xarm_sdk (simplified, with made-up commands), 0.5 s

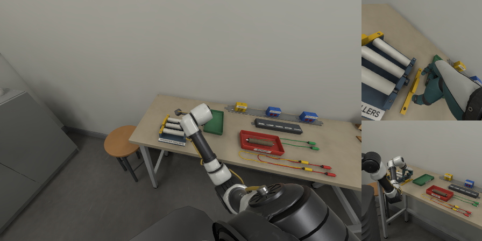R 466 -379 898, 0 0 -100, 73 -68 0, 42, tips 15 8 125, 15 86 125, 6 43 74, -10 40 66, -21 39 59. Base. Head -30 42. Camera 85 -46 1440, 61 -37 -70, -50 -87 2
arm.set_servo_cartesian([465.5, -378.8, 898.1, -179.8, 0.0, 47.2])
arm.set_gripper_position(371)
arm.move_thumb(14.9, 7.7, 124.7)
arm.move_index(15.4, 85.7, 125.2)
arm.move_middle(6.4, 43.5, 73.8)
arm.move_ring(-9.7, 40.1, 66.1)
arm.move_little(-21.0, 39.0, 59.4)
base.move(0.0, 0.0, 0.0)
head.move(-29.9, 42.0)

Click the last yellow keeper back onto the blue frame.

arm.set_servo_cartesian([466.7, -378.2, 874.9, -179.8, 0.0, 47.2])
arm.set_gripper_position(281)
arm.move_thumb(15.0, 12.5, 124.7)
arm.move_index(15.4, 75.2, 125.2)
arm.move_middle(6.4, 43.5, 74.0)
arm.move_ring(-9.8, 40.2, 65.6)
arm.move_little(-20.8, 38.9, 59.4)
base.move(0.0, -0.1, 0.0)
